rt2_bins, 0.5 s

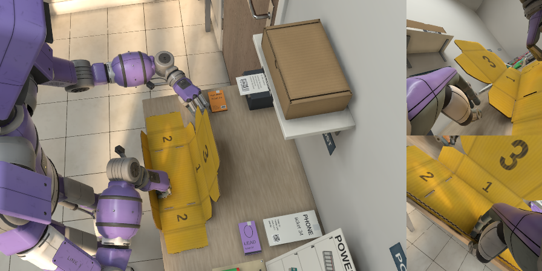R 299 -34 17, -24 -1 -97, 97 6 -24, 4, tips 16 42 120, 21 60 123, 4 61 122, -12 65 121. L 484 180 48, 33 -63 -70, -32 63 -71, 8, tips 15 -36 124, 21 -58 126, 4 -59 125, -13 -60 122. Base. Camera 392 -522 1214, 7 47 -88, 98 -18 -2

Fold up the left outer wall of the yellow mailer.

0 133 129 128 126 167 118 255 129 134 125 128 128 127 128 128 127 128 129 128 128 128 128 128 128 128 228 128 128 128 128 128 128 128 128 128 128 128 128 128 128 128
